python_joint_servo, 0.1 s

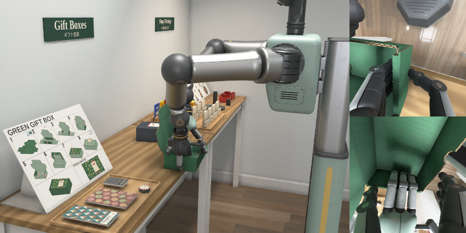R joints 91 13 -111 97 -51 10 -29, 438 74 861, -16 32 -93, -91 -42 1, 126, tips 0 -77 145, 23 74 147, 0 75 147, -23 74 147. L joints 92 37 -123 112 -43 -6 75, 446 105 801, 3 -28 -96, -8 96 -29, 3, tips 0 8 140, 23 -12 146, 0 -13 146, -23 -13 146. Torso joints 739. Base. Camera -15 1545 1408, 32 -91 -25, -94 -33 2
right.servo_j([1.596, 0.228, -1.935, 1.695, -0.895, 0.181, -0.514])
right.gripper.move(0.126)
right.move_thumb(0.000, -0.077, 0.145)
right.move_index(0.023, 0.074, 0.147)
right.move_middle(0.000, 0.075, 0.147)
right.move_ring(-0.023, 0.074, 0.147)
left.servo_j([1.603, 0.637, -2.155, 1.953, -0.749, -0.109, 1.302])
left.gripper.move(0.003)
left.move_thumb(0.000, 0.008, 0.140)
left.move_index(0.023, -0.012, 0.146)
left.move_middle(0.000, -0.013, 0.146)
left.move_ring(-0.023, -0.013, 0.146)
torso.move(0.739)
base.move(0.000, 0.000, 0.000)

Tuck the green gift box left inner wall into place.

right.servo_j([1.617, 0.231, -1.929, 1.720, -0.914, 0.174, -0.504])
right.gripper.move(0.124)
right.move_thumb(0.000, -0.067, 0.149)
right.move_index(0.023, 0.074, 0.146)
right.move_middle(0.000, 0.074, 0.147)
left.servo_j([1.590, 0.628, -2.159, 1.945, -0.743, -0.114, 1.299])
left.gripper.move(0.000)
left.move_thumb(0.000, -0.007, 0.134)
left.move_index(0.023, 0.001, 0.141)
left.move_middle(0.000, -0.002, 0.142)
left.move_ring(-0.023, -0.002, 0.142)
